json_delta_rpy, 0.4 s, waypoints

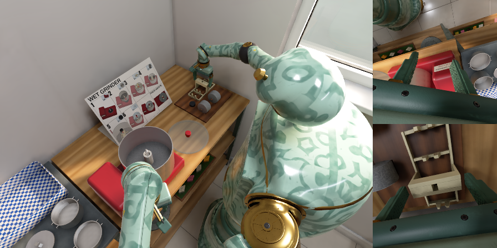R 426 -620 86, -2 0 -100, 95 -30 -2, 101. L 325 240 311, 0 1 -100, 75 66 1, 58. Base. Camera 165 386 968, 21 -58 -78, -94 -34 0

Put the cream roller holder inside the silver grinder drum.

{"right": {"position": {"x": -0.1, "y": -0.6, "z": -10.7}, "rotation": {"roll": -0.2, "pitch": -0.1, "yaw": 0.1}}, "left": {"position": {"x": -0.1, "y": 0.1, "z": 0.0}}}
